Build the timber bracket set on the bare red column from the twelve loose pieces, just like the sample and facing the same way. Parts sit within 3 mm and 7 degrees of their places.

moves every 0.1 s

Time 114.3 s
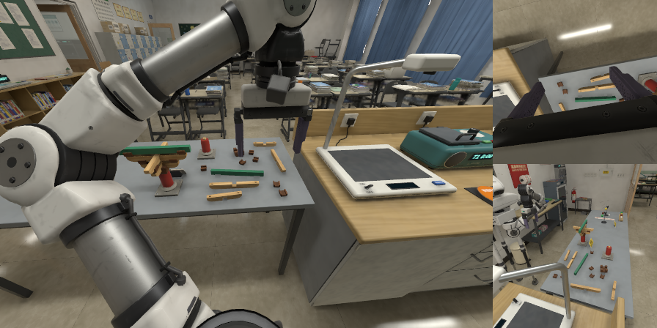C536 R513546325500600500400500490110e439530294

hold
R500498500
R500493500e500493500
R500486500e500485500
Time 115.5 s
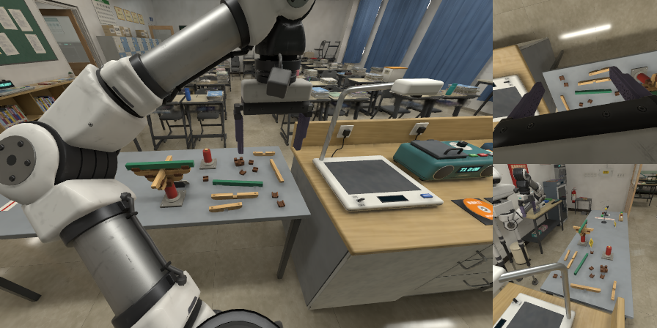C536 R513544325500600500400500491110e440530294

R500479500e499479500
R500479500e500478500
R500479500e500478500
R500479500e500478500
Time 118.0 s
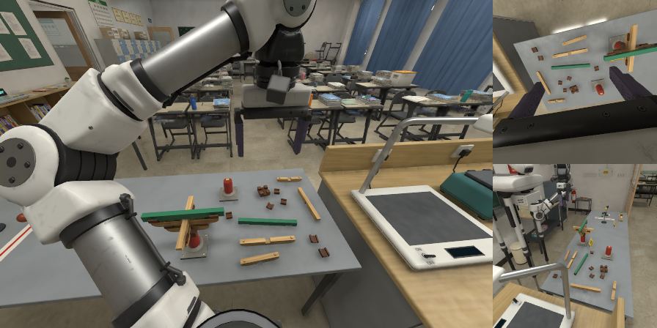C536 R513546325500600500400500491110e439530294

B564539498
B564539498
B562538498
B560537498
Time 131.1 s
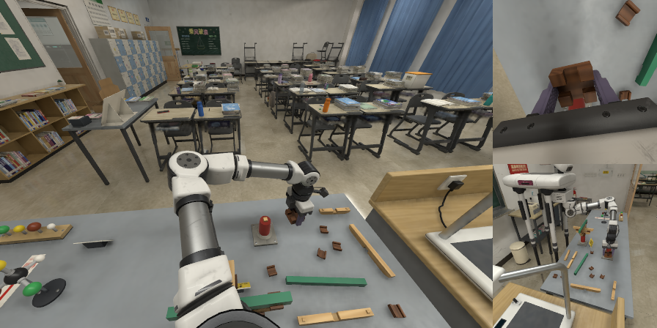C536 R547640352500600500524500403056e464562328

R458462498500507500500
R456467498500507500500
R455471497500507501500
R458480498499507501500
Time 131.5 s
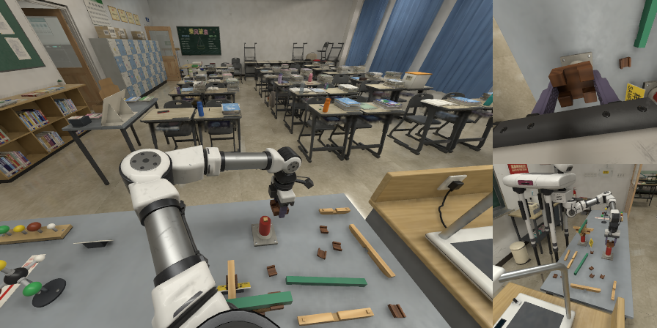C536 R530627351500600501514501401056e449554318

R464489498499505500500
R475499499500503500500
R485505499500502500500
R494506500
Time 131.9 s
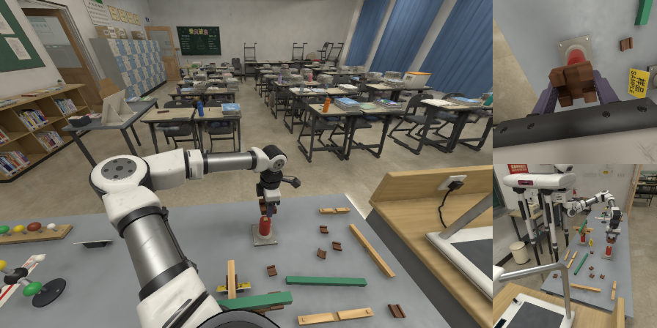C536 R520627351500600500509500400056e440554311

hold
hold
hold
R499510498
R499520497
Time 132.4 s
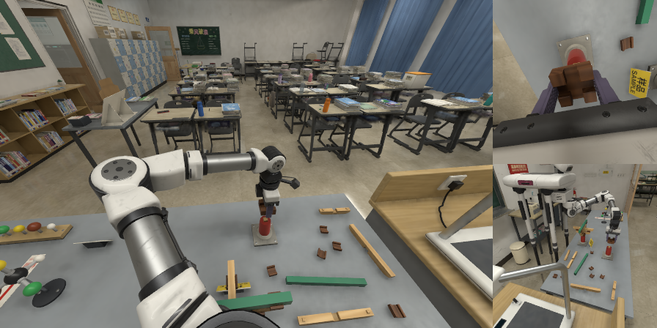C536 R520628351500600500509500400056e440555311

R499525497501501500500
R499524498
R499519498
R499514499
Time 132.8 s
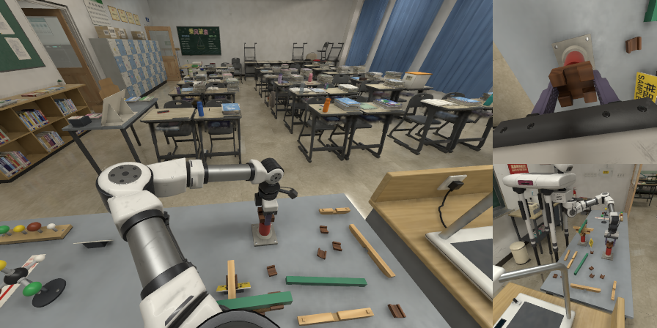C536 R520637350500600501508500400056e439559312

R500509500
R499508500
R499505500
hold
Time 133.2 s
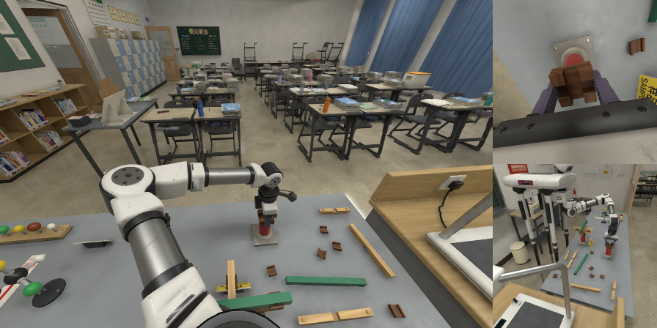C536 R520641350501600501508501400056e439561312

hold
R499501500500500500514
hold
hold
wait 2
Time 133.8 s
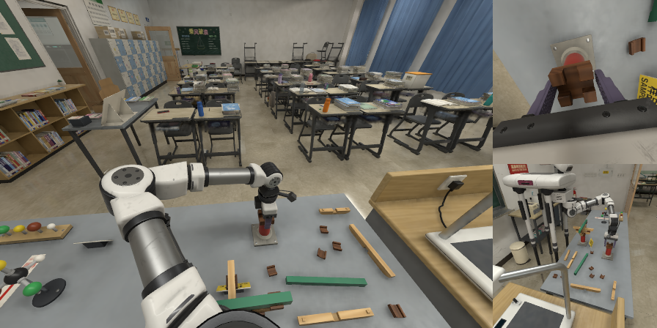C536 R520641350501600501508501400070e439561312

hold
hold
hold
R500487500
R500474500500500500470
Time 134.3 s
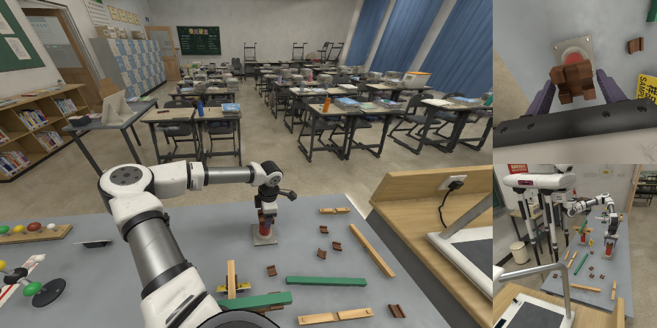C536 R520638350500600501508501400070e439560312

R502465500
R507465502
R521473508499501501500
R537485513
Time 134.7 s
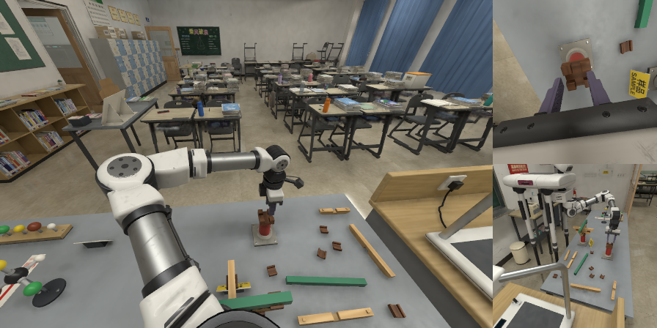C536 R525626352500600500507500400040e442554312

R548498517
R552505518
R553510518500501499500
R553514519
